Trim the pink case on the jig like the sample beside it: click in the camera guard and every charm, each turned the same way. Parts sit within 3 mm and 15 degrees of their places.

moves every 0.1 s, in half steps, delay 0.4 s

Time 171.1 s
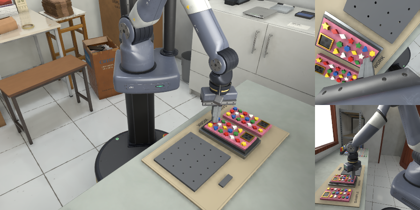C536 R546650431500600500400500496000e513524469

R510430490500470500540
R516424482500468500540
R523426474500466500540
R523436474500470500540
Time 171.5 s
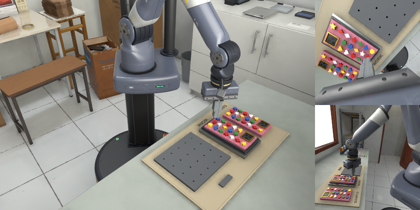C536 R546642430500600499401500487000e509520473

R514462482500484500540
R503486495500494500535
hold
hold
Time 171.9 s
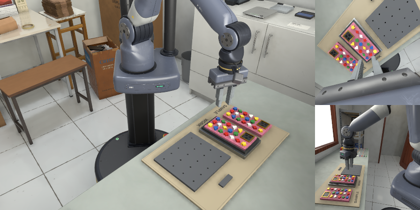C536 R551627425500600500407500464035e506517476

hold
hold
R498500500
hold
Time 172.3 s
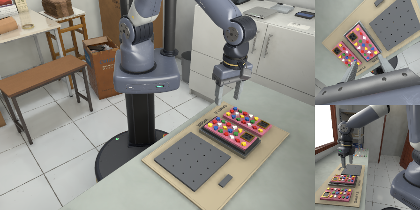C536 R551625424500600500408500461070e506517476

R498500498
hold
hold
hold
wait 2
